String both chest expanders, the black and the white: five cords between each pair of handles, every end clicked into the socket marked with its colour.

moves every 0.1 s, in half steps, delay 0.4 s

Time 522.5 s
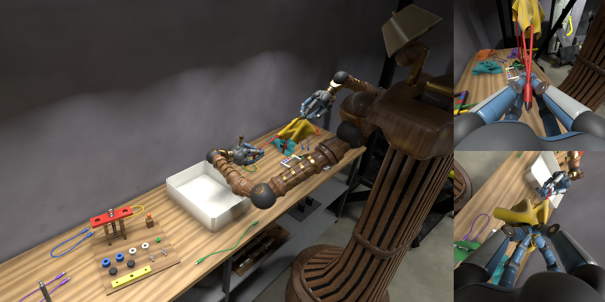C532 R620681640439574470438479575007t500495677i512507679m502522672r488509678e749669706 L557723610591512541537430439000t500506682i509498683m499491682r489500682e548701493

hold
hold
L500498498
L497498496
L497498496
L495498497
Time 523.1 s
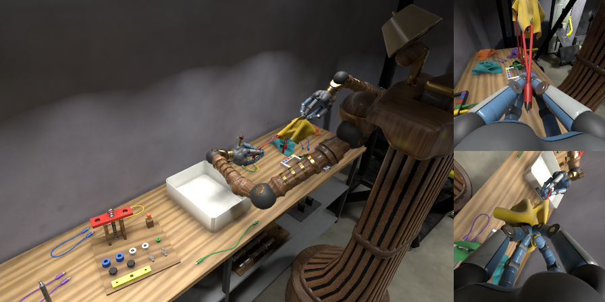C532 R620681640439574470438479575007t500495677i512507679m502522672r488509678e749669706 L557723610591512541537430439000t500506682i509498683m499491682r489500682e548701493

L493498495
L493498495
L491496495
L491496493
L491498493
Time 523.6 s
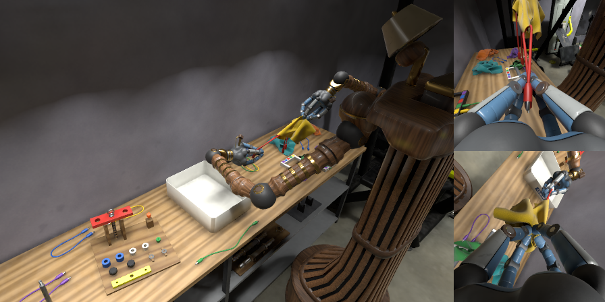C532 R620681640439574470438479575007t500495677i512507679m502522672r488509678e749669706 L556723610591512541537430439000t500506682i509498683m499491682r489500682e548701493

L491498493
L491496495
L493498495
L493498495
hold
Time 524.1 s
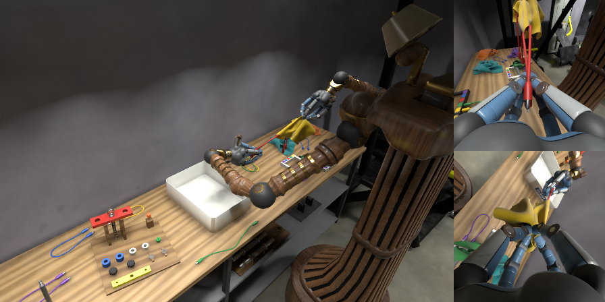C532 R620682640439574470438479575008t500495677i512506679m502522672r489509678e748669706 L554722609591512541537430439000t500507682i509498683m499491682r489500682e547700493

hold
L497500496
hold
hold
hold
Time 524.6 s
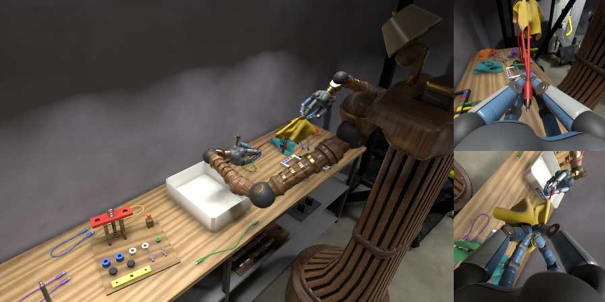C532 R620682640439574470438479575008t500495677i512506679m502522672r489509678e748669706 L553722609591512540537430439000t500507682i509498683m499491682r489500682e547700494

hold
hold
L495500497
L493500495
L493500495
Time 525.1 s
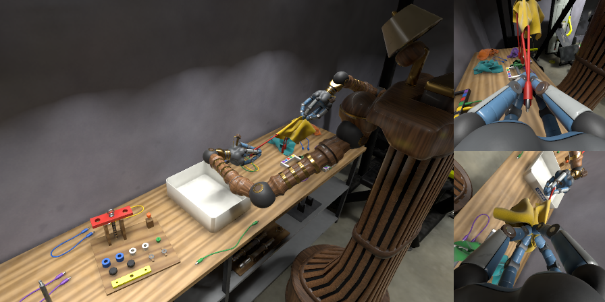C532 R620682640439574470437479575008t500495677i512506679m502522672r489509678e748669706 L553722609591512540537430439000t500507682i509498683m499491682r489500682e547700493

L493500495e493492505
L491500493e493492505
L489500494
L489500494
L489498492
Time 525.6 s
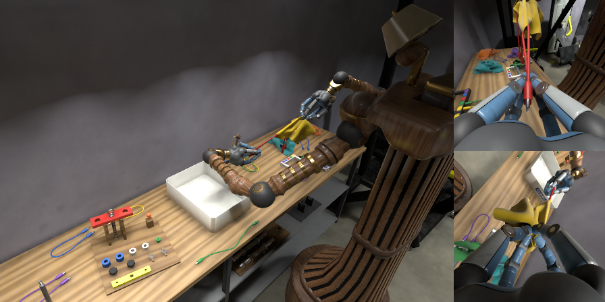C532 R620682640439574470437479575008t500495677i512506679m502522672r489509678e748669706 L553722608591512540537430439000t500507682i509498683m499491682r489500682e547699494

L487498492
L489500492
R508496503 L491500493
L491498495
L491498495
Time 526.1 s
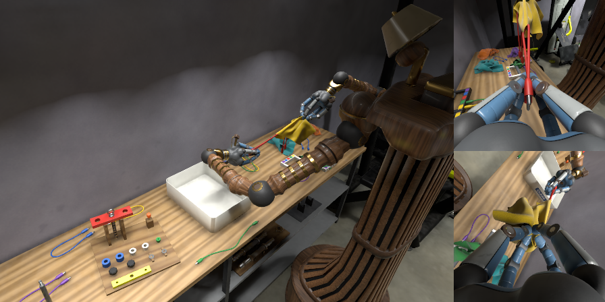C532 R620682640439574470437479575008t500495677i512506679m502522672r489509678e748669706 L551722607591513540537430439000t500506682i509498683m499491682r489500682e546698494

hold
L495500495
L493500495
hold
hold
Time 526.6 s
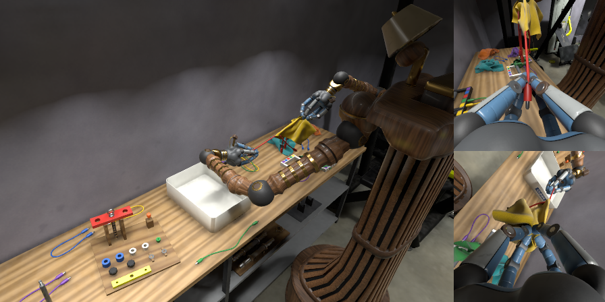C532 R620682640439574470438479575008t500495677i512506679m502523672r489509678e748669706 L549721607591512540537430439000t500506682i509498684m499491682r489500682e545698494

hold
hold
hold
hold
hold
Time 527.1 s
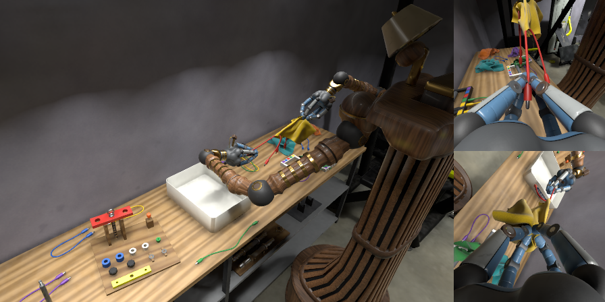C532 R620682640439574470437479575008t500495677i512506679m502523672r489509678e748669706 L548721606591512540537430439000t500506682i509498684m499491682r489500682e545698494

hold
hold
hold
hold
hold
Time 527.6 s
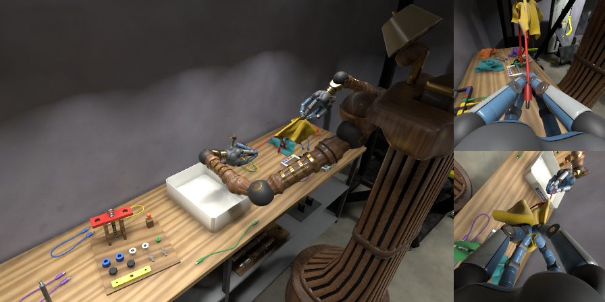C532 R620682640439574470437479575008t500495677i512506679m502523672r489509678e748669706 L548721606591512540537430439000t500506682i509498684m499491682r489500682e545698494

hold
L497500494
L495500495
L493502495
L493502495
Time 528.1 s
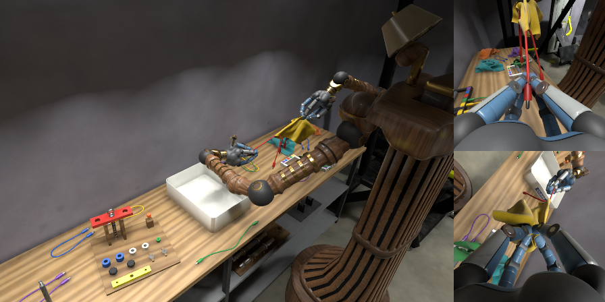C532 R620682640439574470437479575008t500495677i512506679m502523672r489509678e748669706 L548721606591512540537430439000t500506682i509498684m499491682r489500682e545698494

L491502493
L491504491
L489504492
L487504492
L487504492
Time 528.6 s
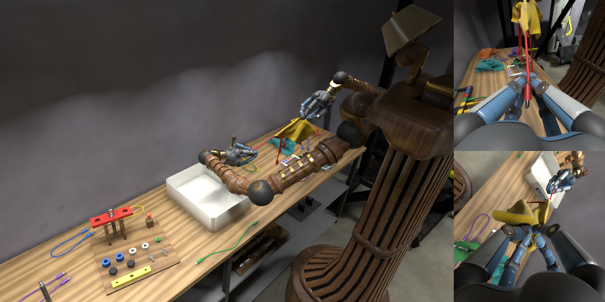C532 R620682640439574470437479575008t500495677i512506679m502523672r489509678e748669706 L547722606591512540537430439000t500507682i509498684m499491682r489500682e545698494

L487506492
L487506492
L487504492
L487504492
L489504492
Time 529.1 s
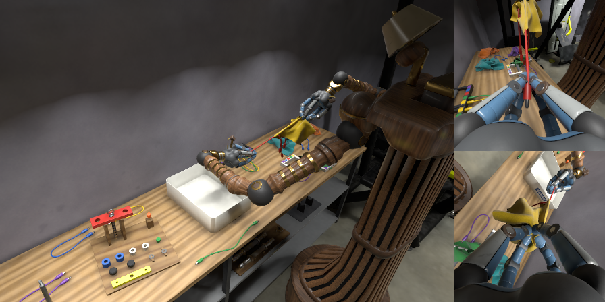C532 R620682640439574470437479575008t500495677i512506679m502523672r489509678e748669706 L546723605591512540537430439000t500507682i510498684m499491682r489500682e545698495

L489502492
Rm497474482r543490464 L489502492
L489502494
Ri456494463
hold
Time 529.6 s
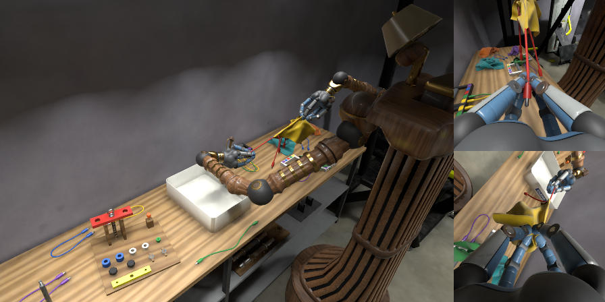C532 R620682640440574470437479575009t500495677i512506679m503523673r489510678e748669706 L545724605591513540537430439000t500507682i510498684m499491682r489500682e545698495

Rt500528478
hold
hold
hold
hold
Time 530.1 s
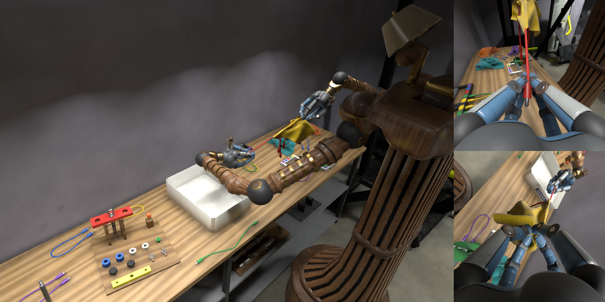C532 R620682640440574469437479575009t500495677i512506679m504523673r489510678e748669706 L544724605591513540537430439000t500507682i510498684m499491682r489500682e545698496

hold
hold
hold
hold
hold
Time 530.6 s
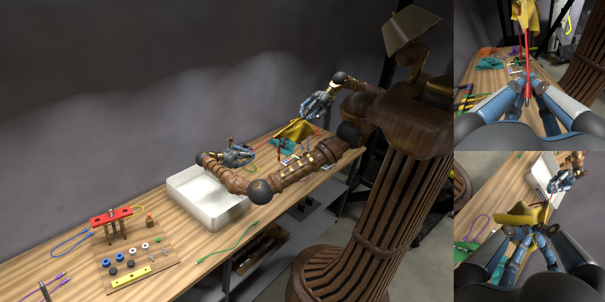C532 R620682640440574469437479575009t500495677i512506679m504523673r489510678e748669706 L544724605591513540537430439000t500507682i510498684m499491682r489500682e545698496

L491502491
L489502492
L487502492
L487502492
Rm496473481 L485502492
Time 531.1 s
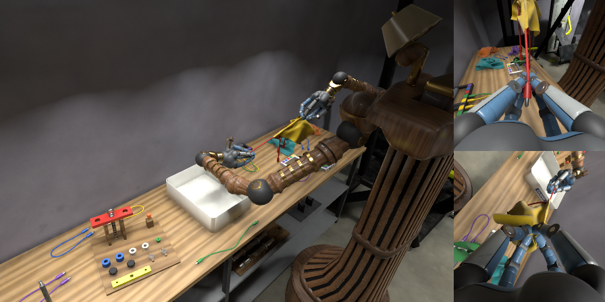C532 R620682640440574469437479575009t500495677i512506679m504523673r489510678e748669706 L544724605591513540537430439000t500507682i510498684m499491682r489500682e545698496

L484504490
L482504488
L482504488
Rm494478485 L487502492
L489500494e492492511
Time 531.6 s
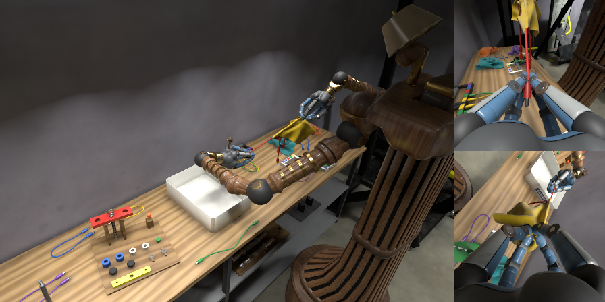C532 R620682640440574469437479575009t500495677i512506679m505524674r490510678e748669706 L543724604591513540537430439000t500507682i510498684m499491682r489500682e545697496

L491500495
L493500495
L495502495
L495500495
L493500497
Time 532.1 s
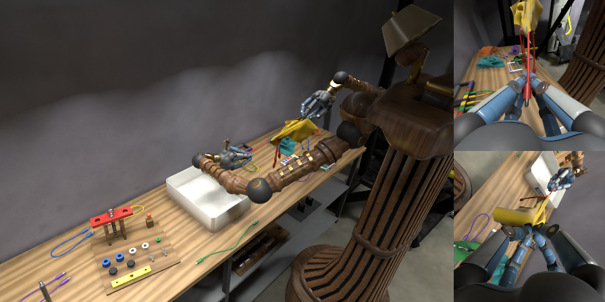C532 R620682640439574470438479575003t500495677i511507679m506518671r490511677e748669706 L540725602591512540537430439000t500506682i510498684m499491682r489500682e544697497

L493500497
hold
hold
Ri460496465m494481487 L502498498
hold
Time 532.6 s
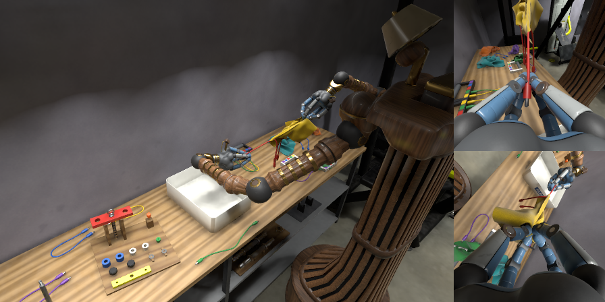C532 R620682640439573470438479576004t500495677i511507679m506518671r490511677e749669706 L539725602591512540537430439000t500507682i510498684m499491682r489500682e543696497

Rt500528479
hold
Rr543488465
hold
Ri458495464
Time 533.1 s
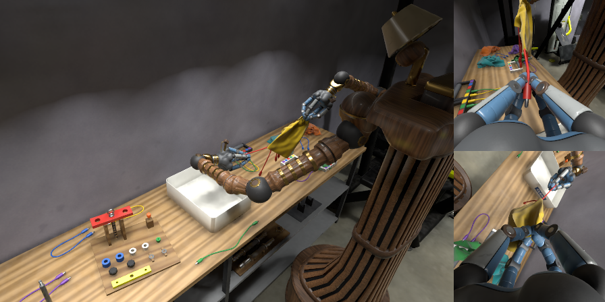C532 R621681640439573470438479576000t500496677i509504678m506515669r490512677e749669706 L538726602591512541537430439000t500506682i510498684m499491682r489500682e543696497

Rr543488464
hold
hold
hold
hold
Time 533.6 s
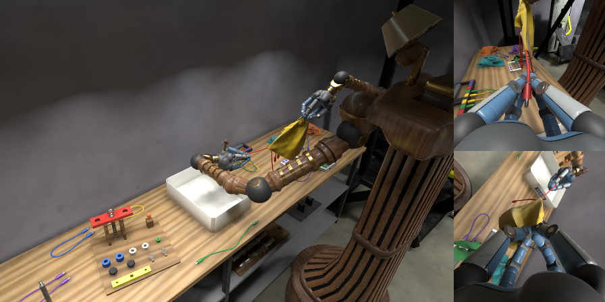C532 R621681640439573470438479576000t500496677i509505678m506515669r490512678e749669706 L538726602591512541537430439000t500506682i510498684m499491682r489500682e543696497

hold
hold
hold
hold
hold
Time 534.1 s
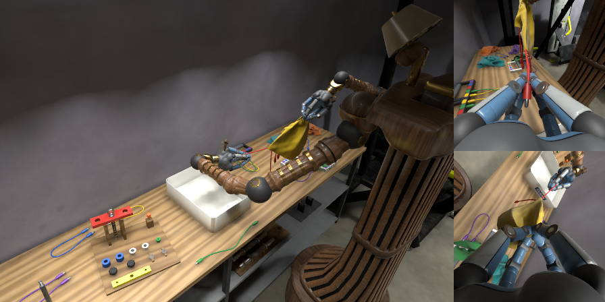C532 R621681640439573470438479576000t500496677i509505678m506515669r491512678e749669706 L538726602591512541537430439000t500506682i510498684m499491682r489500682e544696497

hold
hold
hold
hold
hold
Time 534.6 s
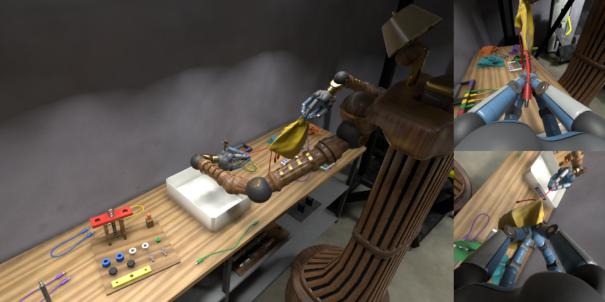C532 R621681640439573470438479576000t500496677i509505678m506515669r491512678e749669706 L538726602591512541537430439000t500506682i510498684m499491682r489500682e543696497

hold
hold
hold
hold
hold
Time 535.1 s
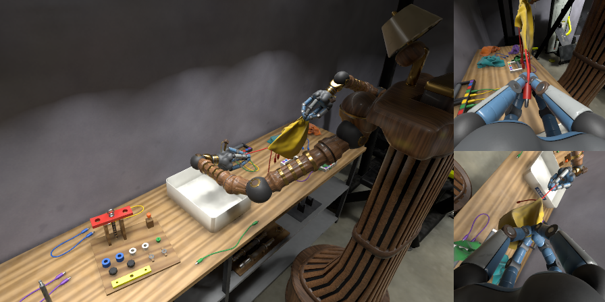C532 R621681640439573470438479576000t500496677i509505678m506515669r491512678e749669706 L538726602591512541537430439000t500506682i510498684m499491682r489500682e543696497

hold
hold
hold
hold
hold
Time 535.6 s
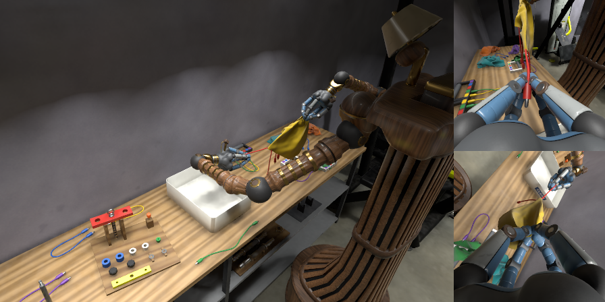C532 R621681640439573470438479576000t500496677i509505678m506515669r491512678e749669706 L538726602591512541537430439000t500506682i510498684m499491682r489500682e543696497

hold
hold
hold
hold
hold
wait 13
